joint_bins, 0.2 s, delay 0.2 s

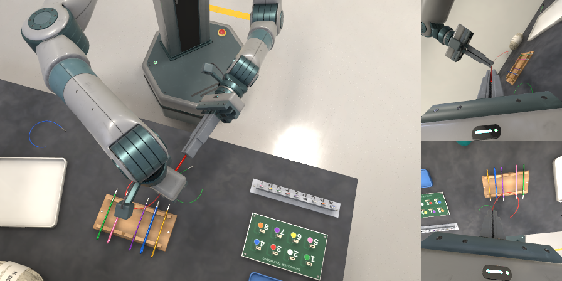R joints 99 40 -87 54 90 -101 74, 750 -443 1023, 0 0 -100, -86 -50 0, 2. L joints 41 -15 -40 81 -141 31 114, 695 -346 1014, 50 -87 0, -58 -33 -75, 4. Torso joints 653. Camera 947 -423 1775, -31 17 -94, 48 88 0

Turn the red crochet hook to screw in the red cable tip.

128 128 128 128 128 128 128 0 143 140 103 129 107 115 92 0 128
